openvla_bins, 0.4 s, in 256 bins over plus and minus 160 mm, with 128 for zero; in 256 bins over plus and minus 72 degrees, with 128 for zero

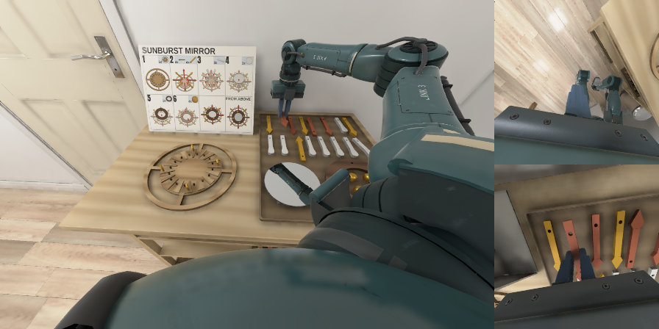R 142 -202 657, -1 69 72, 100 -3 4, 13. L -378 143 159, 2 70 71, 81 -43 40, 0. Base. Head -37 46. Camera 1188, 0 -70 -72

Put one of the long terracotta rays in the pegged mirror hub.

105 168 73 128 86 86 0 128 128 128 128 128 128 1 128 128 128 128 128
